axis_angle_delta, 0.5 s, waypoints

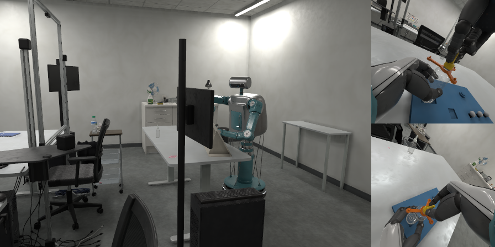R 489 -100 144, 2 0 -100, 31 -95 1, 1, tips 15 35 124, 16 58 125, 7 45 62. L 488 -98 58, 5 -94 -34, -100 -5 0, 27, tips 15 -26 124, 24 -67 125, 6 -68 125. Base. Camera 1636 2289 626, -37 -91 -17, -93 37 1

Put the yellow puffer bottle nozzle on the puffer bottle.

right position: 0.0 0.0 -0.1; rotation: -0.04 0.98 0.21 0.2; gripper: 0.6; thumb: 0.1 -0.3 0.0; index: 0.0 0.4 0.0; middle: 0.0 -0.2 0.6
left position: 0.0 0.0 -0.1; rotation: 0.22 0.89 0.39 0.1; gripper: 1.2; thumb: 0.0 -1.1 -0.3; index: -0.1 0.4 -0.1; middle: 0.0 0.5 -0.2
base: 0.0 0.0 0.0
